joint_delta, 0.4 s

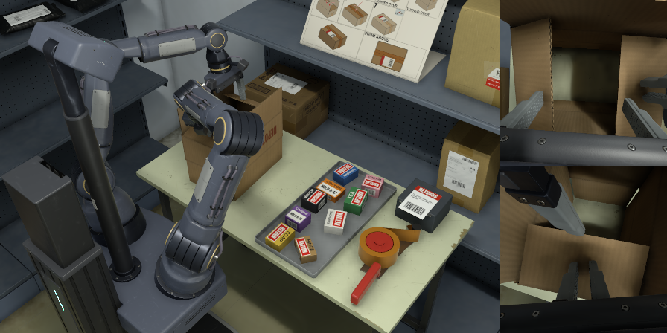R joints -18 21 39 107 -49 58 55, 390 41 212, 43 16 -89, 37 -93 1, 14. L joints -22 29 2 73 -10 82 117, 495 67 244, 1 -18 -98, -100 -3 -1, 110. Torso joints 361. Base. Camera -490 -941 1218, 54 52 -66, 66 -75 -5

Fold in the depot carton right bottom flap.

R514507513503497500505499 L523492515589491422508500 T499 B500500500
